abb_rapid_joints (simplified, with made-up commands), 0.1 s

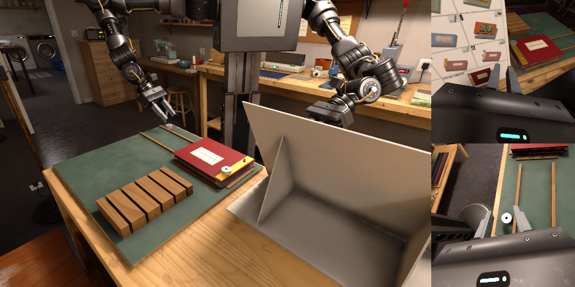R joints 69 100 -126 123 -5 9 -138, 276 -415 67, 43 57 -70, 80 -60 0, 43. L joints 56 5 -41 52 -59 -3 -163, 665 -68 135, 20 -86 -48, -98 -14 -15, 15. Torso joints 834. Base. Camera 1156 -391 413, -86 17 -48, 19 98 0
T_ROB_R: MoveAbsJ [68.6,100.1,-126.0,123.5,-4.9,9.1,-137.7], v10, fine, tool0;
T_ROB_R: g_MoveTo 43.5;
T_ROB_L: MoveAbsJ [55.6,4.9,-40.8,52.3,-59.4,-3.4,-162.5], v10, fine, tool0;
T_ROB_L: g_MoveTo 14.8;
Set_torso [834.3];
Set_base [0.0,0.0,0.0];

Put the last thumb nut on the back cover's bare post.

T_ROB_R: MoveAbsJ [68.2,99.6,-126.3,123.2,-4.4,9.0,-137.9], v30, fine, tool0;
